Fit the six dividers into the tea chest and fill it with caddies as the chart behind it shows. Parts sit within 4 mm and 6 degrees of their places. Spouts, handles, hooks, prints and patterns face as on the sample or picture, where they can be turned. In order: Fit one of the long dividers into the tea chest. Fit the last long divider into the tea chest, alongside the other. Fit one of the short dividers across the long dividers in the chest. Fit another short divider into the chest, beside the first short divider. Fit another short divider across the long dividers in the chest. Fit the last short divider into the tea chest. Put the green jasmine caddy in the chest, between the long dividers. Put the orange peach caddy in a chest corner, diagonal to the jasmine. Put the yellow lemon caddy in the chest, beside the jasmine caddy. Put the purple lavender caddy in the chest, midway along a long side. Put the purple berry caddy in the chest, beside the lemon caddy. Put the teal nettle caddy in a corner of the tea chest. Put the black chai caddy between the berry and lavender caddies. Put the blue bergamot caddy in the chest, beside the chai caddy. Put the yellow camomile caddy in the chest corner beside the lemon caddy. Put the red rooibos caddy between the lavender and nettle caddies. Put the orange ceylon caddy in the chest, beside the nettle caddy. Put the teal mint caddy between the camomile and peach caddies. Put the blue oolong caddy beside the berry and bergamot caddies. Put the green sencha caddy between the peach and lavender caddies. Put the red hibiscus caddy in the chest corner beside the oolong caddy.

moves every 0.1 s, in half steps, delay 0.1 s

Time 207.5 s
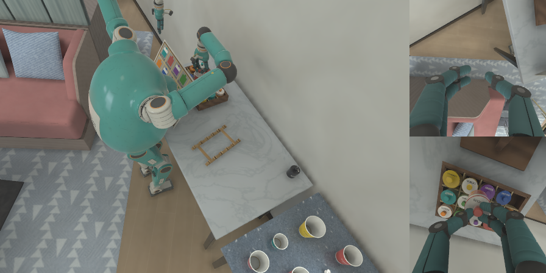C558 R514748516498600501423498564007t500485645i512512646m488507646e536683447 L450749603499600500502500400025t500522646i512480647m488480647e385672570

R429504603
R437516591502496501500
R448530574
R470538545501498498500
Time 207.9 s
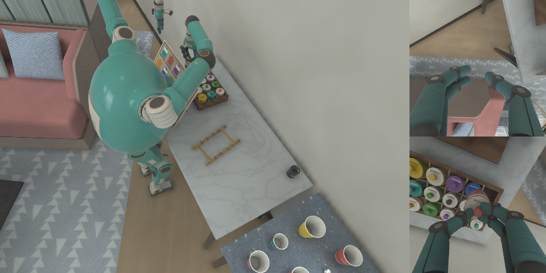C558 R497749541498600501421498561007t500485645i512512646m488507646e513688467 L450748603499600500502500400025t500522646i512480647m488480647e385672570

R490540520
R500534504
R502522501
R500510500
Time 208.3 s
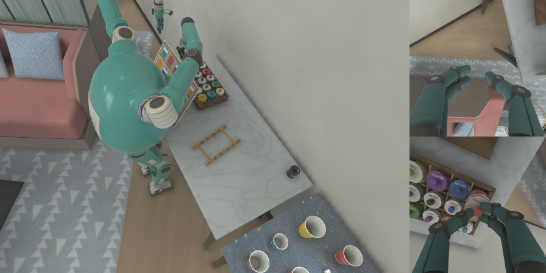C558 R493757547498600501420498560007t500485645i512512646m488507646e503694472 L450748603499600500502500400025t500522646i512480647m488480647e385672570

hold
hold
hold
R501508498504506500500
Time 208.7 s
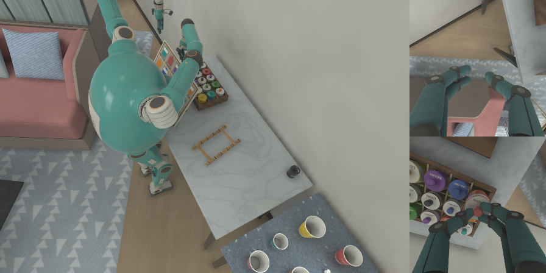C558 R493758547498600501420498560007t500485645i512512646m488507646e503694472 L450748603500600500502500400025t500522646i512480647m488480647e385672570

R499516497507510499500e525496491
R499524497504508500500e514502494
R498530499e503514499
R498542499
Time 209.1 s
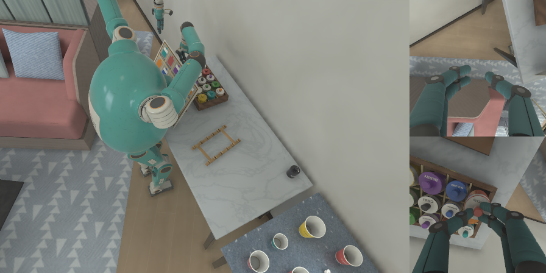C558 R493762546499600504423496564007t500485645i512512646m488507646e506694470 L450748603500600500502500400025t500522646i512480647m488480647e385672570

R500546500
R500542500
R500540500t500507497i500493497m500496499
R500530500t500502499i500497499m500499499
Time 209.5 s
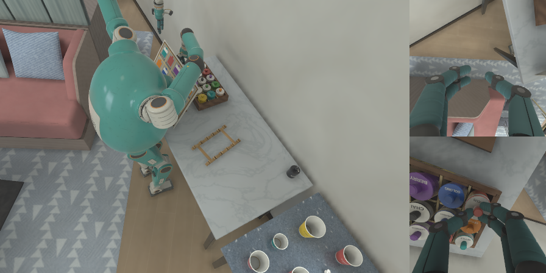C558 R493771546498600504423496564007t500485645i512512646m488507646e505700471 L450748603500600500502500400025t500522646i512480647m488480647e385672570

R500518500t500499500i500501500m500501500
R502508501t500498500i500502500m500502500
Rt500497500i500503500m500503500
Rt500495500i500504500m500504500
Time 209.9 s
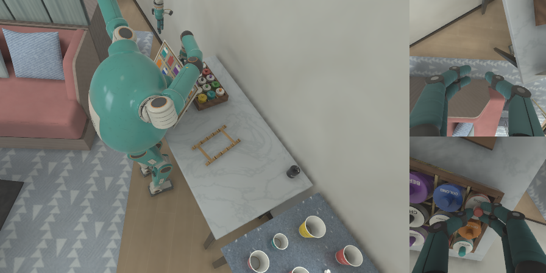C558 R493775547499600505423496564010t500484645i512514646m488509646e504703471 L450748603500600500502500400025t500522646i512480647m488480647e385672570

Rt500491501i500507500m500512500
Rt500490501i500508500m500514500
Rt500490501i500508500m500510500
Rt500492501i500507500m500504500
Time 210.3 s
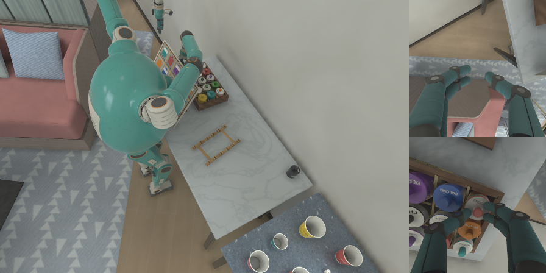C558 R493775547498600504423496564021t500480644i512518646m488517646e504703471 L450748603500600500502500400025t500522646i512480647m488480647e385672570

Rt500496501i500504501
R500490500t500505499i500497500m500497499
R500470500t500511498i500493499m500494499
R506442497t500513497i500490498m500492498
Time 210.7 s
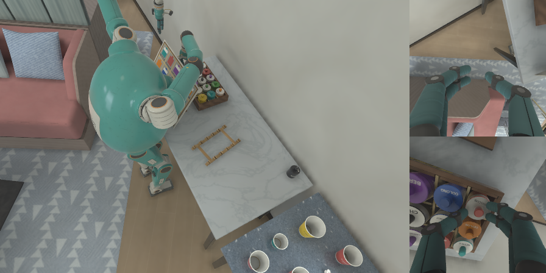C558 R493774546498600504423496564029t500475645i512522646m488521646e504703471 L450748603500600500502500400025t500522646i512480647m488480647e385672570

R514416491e530444491
R523404487t500497502i500503502m500503502e532434485
R523404485m500505502
R521420486i500506502
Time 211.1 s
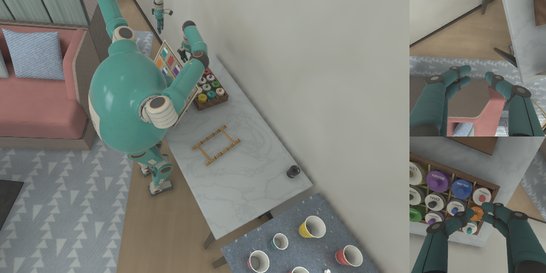C558 R495759545499600505423496564013t500485643i512515645m488515645e510692469 L450748603500600500502500400025t500522646i512480647m488480647e385672570

R517442489
R510466494
R504486497t500499500m500501500
hold
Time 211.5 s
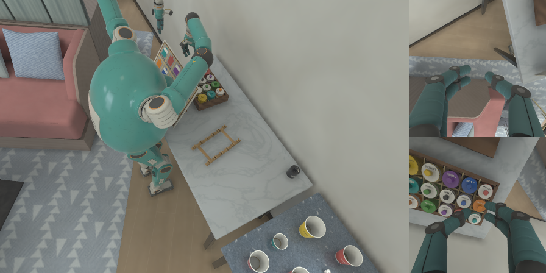C558 R499745542498600505423496564024t500479646i512521647m488520646e514685466 L450748603499600500502500400025t500522646i512480647m488480647e385672570

hold
hold
R493522505498500499500
R486546511
R477574515496500498500
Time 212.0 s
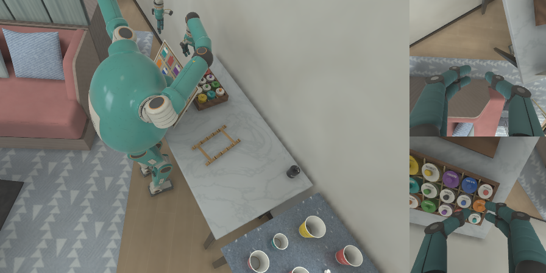C558 R499745543499600504423496564025t500478646i512521647m488520647e513686467 L450748603500600500502500400025t500522646i512480647m488480647e385672570

R473586517495500497500
R474576516
R481550510498500499500
R493526505498500499500
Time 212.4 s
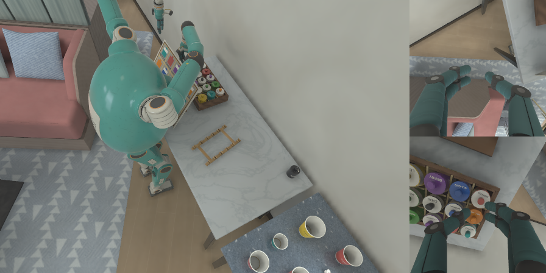C558 R493762546500600501423499564025t500478646i512521647m488520647e503696472 L450749603499600500502500400025t500522646i512480647m488480647e385672570

hold
hold
hold
R500512500
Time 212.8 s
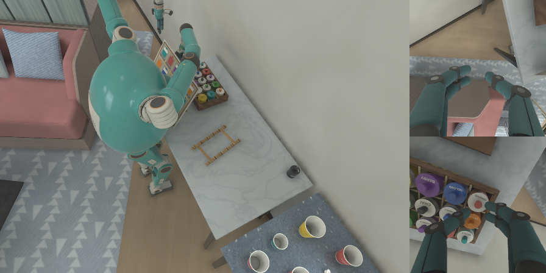C558 R492766547500600500423500564025t500478646i512521647m488520647e500699473 L450748603500600500502500400025t500522646i512480647m488480647e385672570

R500524500
R498534499
R498534499t500505500i500495500m500496500
R500528500i500494500m500495500
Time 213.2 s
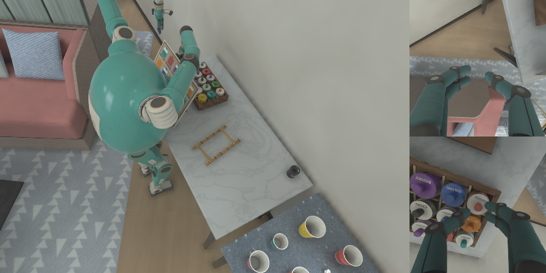C558 R492769547500600500423500564025t500478646i512521647m488520647e499701473 L450748603500600500502500400025t500522646i512480647m488480647e385672570

R503518499t500505500
R500510500t500505500i500494500m500495500
Rt500505500i500494500m500495500
Rt500505500i500494500m500495500
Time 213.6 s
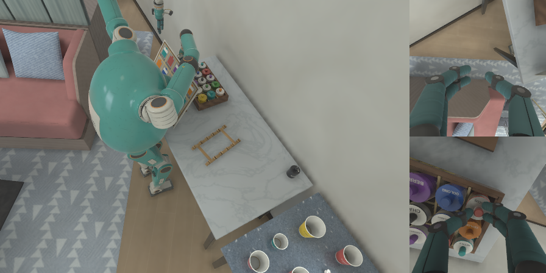C558 R493775547500600500423500564014t500484646i512515647m488516647e498704473 L450748603500600500502500400025t500522646i512480647m488480647e385672570

Rt500500499i500499500m500495500
Rt500504498i500497498m500498499
Rt500508497i500494497m500495498
Rt500513495i500491496m500493496
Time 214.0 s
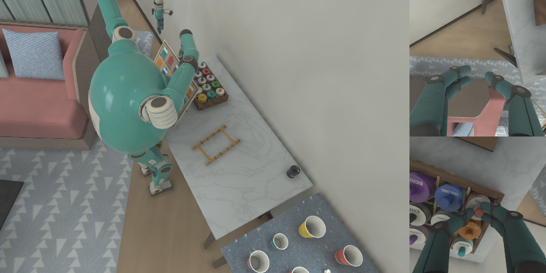C558 R492775547500600500423500564010t500485646i512512647m488512647e498704473 L450748603500600500502500400025t500522646i512480647m488480647e385672570

hold
R500498500m500492497
R501496498i500491497
R501494498500498500500
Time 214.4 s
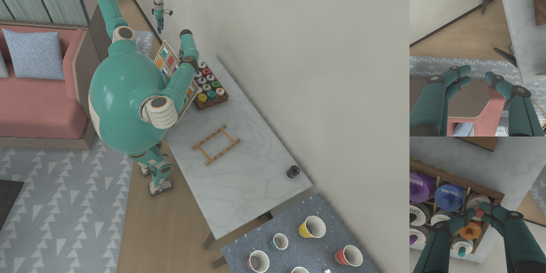C558 R492775547500600500423500564007t500487645i512511647m488513646e498704473 L450748603500600500502500400025t500522646i512480647m488480647e385672570

R501496498500490500500
R500498500500482500500
R500500500500486500500
Rt500508497i500493498m500494498
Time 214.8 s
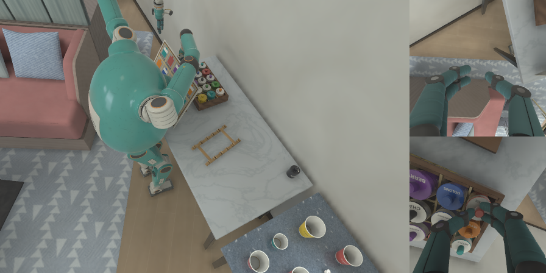C558 R492774546500600500419500559007t500487645i512511647m488513646e499704473 L450748603500600500502500400025t500522646i512480647m488480647e385672570

R500504500t500503499i500498499m500498499
R500506500t500499500i500501500m500501500
Rt500498500i500502500m500502500
Rt500497500i500503500m500503500
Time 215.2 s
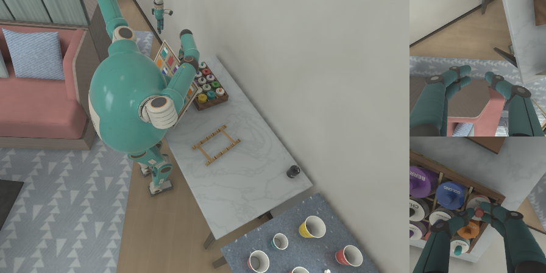C558 R492775546500600500418500557009t500486646i512512647m488513647e499704473 L450748603500600500502500400025t500522646i512480647m488480647e385672570

Rt500496500i500504500m500504500
Rt500493500i500508500m500507500
Rt500495500m500505500
Ri500504500
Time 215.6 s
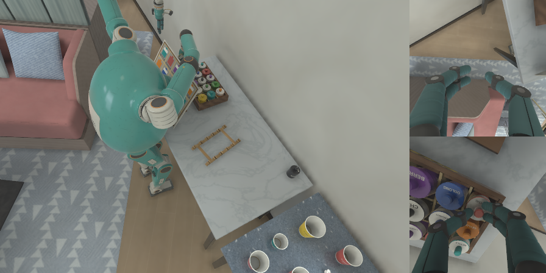C558 R492775546500600500418500557018t500482646i512516647m488517647e499704473 L450748603500600500502500400025t500522646i512480647m488480647e385672570

hold
R500494500e499490502
R500476500e506478501
R504452500e517466498
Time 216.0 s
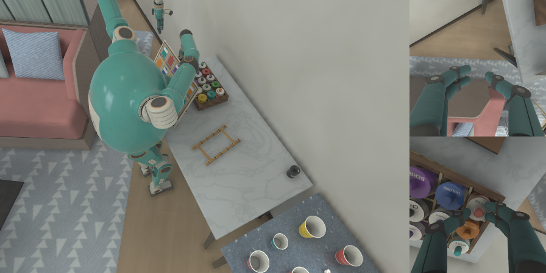C558 R492774546500600500418500557024t500479646i512520647m488521647e499703473 L450748603500600500502500400025t500522646i512480647m488480647e385672570

R513426493e533452492
R520406488e540442487
R523402485e538440484
R523414485e531448484
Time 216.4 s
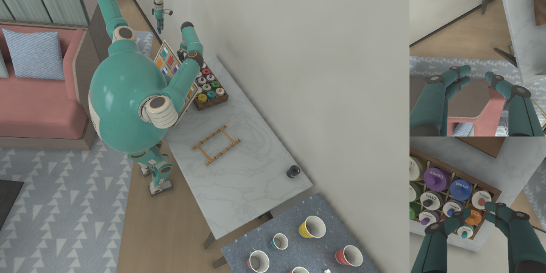C558 R495760545501600500418500557024t500479646i512520647m488521647e505694471 L450748603500600500502500400025t500522646i512480647m488480647e385672570

R519436490
R513460493
R506480497
R501494498
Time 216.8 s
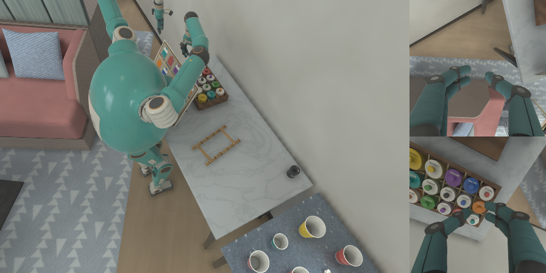C558 R498746543500600500418500557024t500479646i512520647m488521647e510685468 L450749603499600500502500400025t500522646i512480647m488480647e385672570

hold
hold
hold
hold
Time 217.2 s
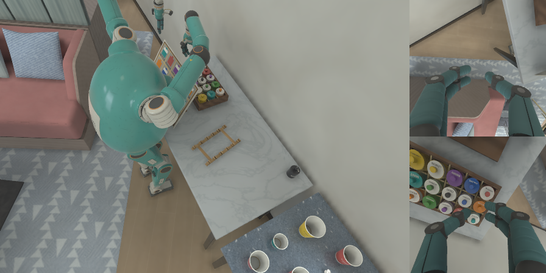C558 R499745542500600500418500557024t500479646i512520647m488521647e510685468 L450748603500600500502500400025t500522646i512480647m488480647e385672570

hold
hold
hold
hold
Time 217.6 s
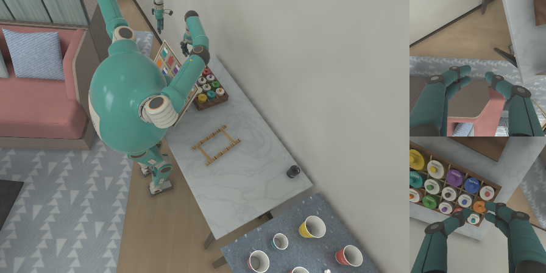C558 R499745542500600500418500557024t500479646i512520647m488521647e510685468 L450748603500600500502500400025t500522646i512480647m488480647e385672570

done
